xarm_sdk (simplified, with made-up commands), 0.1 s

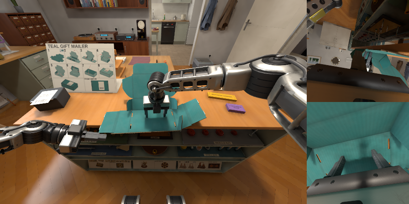R 470 -11 16, 14 1 -99, 6 -100 0, 79. L 336 206 27, 14 -89 -43, 99 15 1, 0. Base. Head 0 42. Camera 122 0 414, 75 0 -67, 0 -100 0
right.set_servo_cartesian([469.7, -11.1, 15.9, -180.0, -8.2, 3.6])
right.set_gripper_position(614)
left.set_servo_cartesian([336.2, 206.3, 27.3, 179.1, 64.6, 97.7])
left.set_gripper_position(0)
base.move(0.0, 0.0, 0.0)
head.move(0.1, 41.9)

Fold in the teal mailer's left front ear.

right.set_servo_cartesian([469.7, -11.5, 4.9, -179.9, -7.9, 3.5])
right.set_gripper_position(615)
left.set_servo_cartesian([336.4, 169.4, 24.2, 179.6, 65.1, 97.5])
head.move(0.2, 41.8)
